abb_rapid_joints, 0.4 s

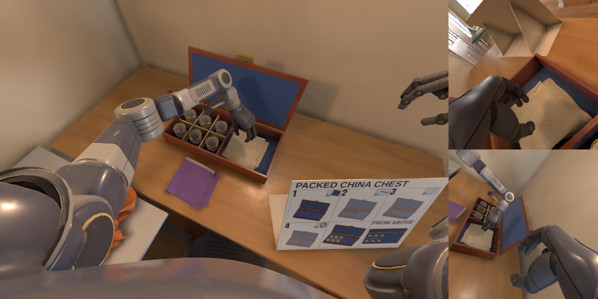R joints 62 66 -20 86 93 -115 -38, 428 -361 1198, 15 21 -97, 55 79 26, 42, tips 15 18 125, 24 75 125, 6 75 125, -10 40 66, -21 39 60. L joints 7 69 -81 35 112 -81 -99, 533 1 883, -4 -7 -100, 47 88 -8, 35, tips 14 -22 125, 24 -72 125, 6 -72 126, -10 -40 66, -21 -39 60. Torso joints 631. Base. Head 9 59. Camera 101 9 1477, 51 8 -86, 16 -99 0
T_ROB_R: MoveAbsJ [62.2,66.0,-20.2,86.4,93.2,-115.2,-37.5], vmax, fine, tool0;
T_ROB_R: g_MoveTo 41.6;
T_ROB_R: Set_thumb [14.8,18.4,124.6];
T_ROB_R: Set_index [23.8,75.0,125.5];
T_ROB_R: Set_middle [6.3,75.0,125.3];
T_ROB_R: Set_ring [-9.9,40.3,66.2];
T_ROB_R: Set_little [-21.2,39.4,59.6];
T_ROB_L: MoveAbsJ [7.2,68.7,-80.8,34.9,112.3,-80.8,-98.5], vmax, fine, tool0;
T_ROB_L: g_MoveTo 34.7;
T_ROB_L: Set_thumb [14.4,-22.1,124.6];
T_ROB_L: Set_index [23.6,-71.6,125.4];
T_ROB_L: Set_middle [6.2,-72.0,125.6];
T_ROB_L: Set_ring [-10.1,-39.9,66.2];
T_ROB_L: Set_little [-21.0,-38.7,59.8];
Set_torso [631.1];
Set_base [0.0,0.0,0.0];
Set_head [9.0,58.7];

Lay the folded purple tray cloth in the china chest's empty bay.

T_ROB_R: g_MoveTo 41.7;
T_ROB_R: Set_thumb [14.9,18.6,124.6];
T_ROB_R: Set_index [23.7,74.8,125.5];
T_ROB_R: Set_middle [6.2,74.8,125.3];
T_ROB_R: Set_little [-21.0,39.4,59.7];
T_ROB_L: MoveAbsJ [8.4,70.2,-80.4,38.2,111.4,-81.5,-95.4], vmax, fine, tool0;
T_ROB_L: g_MoveTo 36.3;
T_ROB_L: Set_thumb [14.5,-21.8,124.6];
T_ROB_L: Set_index [23.6,-71.5,125.3];
T_ROB_L: Set_middle [6.2,-72.7,125.6];
T_ROB_L: Set_ring [-10.4,-40.0,65.4];
T_ROB_L: Set_little [-21.1,-39.2,59.6];
